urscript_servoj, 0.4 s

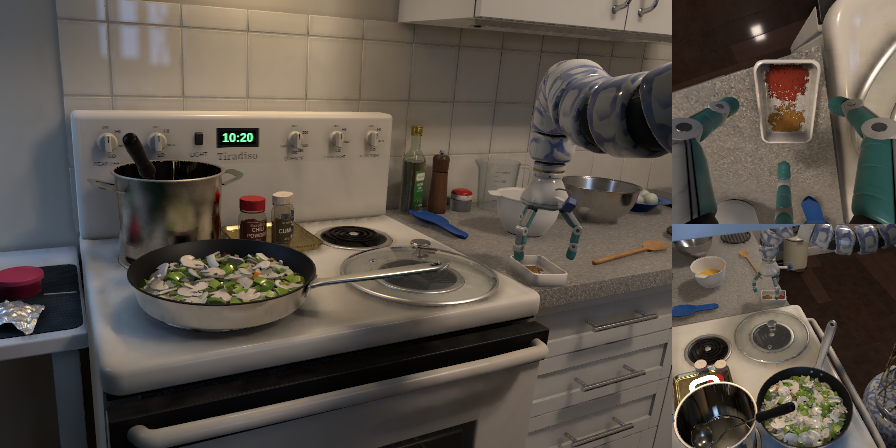R joints 100 9 -28 17 -49 -35 -81, 348 -788 51, -1 0 -100, 100 -2 -1, 110, tips 0 -63 146, 55 31 147, -55 32 147. Torso joints 839. Camera 384 403 402, 31 -91 -28, -94 -33 5
servoj([1.7402, 0.1578, -0.4800, 0.3034, -0.8569, -0.6074, -1.4176])
rq_move(57)
set_thumb([0.000, -0.063, 0.146])
set_index([0.055, 0.031, 0.147])
set_middle([-0.055, 0.032, 0.147])
set_torso([0.839])

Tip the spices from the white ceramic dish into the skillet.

servoj([1.7689, 0.1561, -0.4661, 0.2794, -0.8156, -0.5806, -1.3840])
set_index([0.055, 0.031, 0.146])
